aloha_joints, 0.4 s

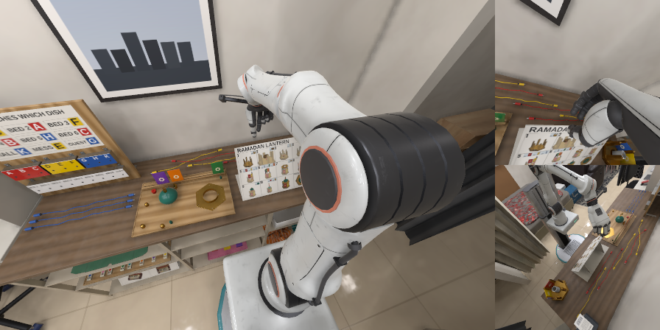R joints 2 -2 108 -37 49 25, 619 -61 1135, -2 -3 -100, 89 -45 0, 22, tips 21 45 176, 33 88 178, 9 88 178, -14 57 94, -30 55 84. Torso joints 531. Base. Head -15 48. Camera 17 136 1596, 65 -17 -74, -26 -97 0
[0.032, -0.028, 1.886, -0.645, 0.861, 0.429, 0.16, 0.021, 0.045, 0.176, 0.033, 0.088, 0.178, 0.009, 0.088, 0.178, -0.014, 0.057, 0.094, -0.030, 0.055, 0.084, 0.531, 0.000, 0.000, 0.000, -0.260, 0.837]

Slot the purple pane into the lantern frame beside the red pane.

[-0.195, 0.058, 1.837, -0.717, 0.899, 0.576, 0.16, 0.022, 0.045, 0.176, 0.033, 0.088, 0.178, 0.009, 0.088, 0.178, -0.014, 0.057, 0.093, -0.030, 0.056, 0.084, 0.531, 0.000, 0.000, 0.000, -0.261, 0.837]
